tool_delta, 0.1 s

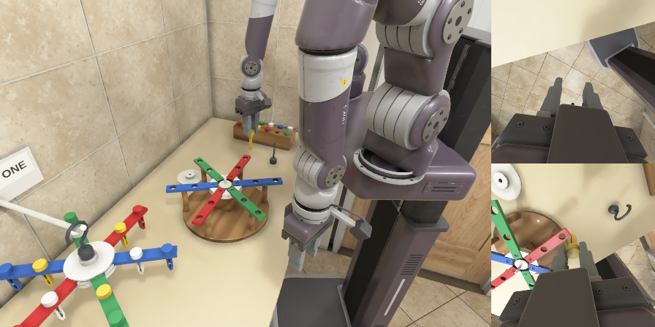R 21 460 876, 1 100 2, 74 -2 67, 23. L 120 479 374, 1 100 0, 72 -1 70, 38. Base. Camera 1465, 0 56 83, 100 -1 0

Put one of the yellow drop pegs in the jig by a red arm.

R476442496501499526477 L500500500500500500500 B500500500
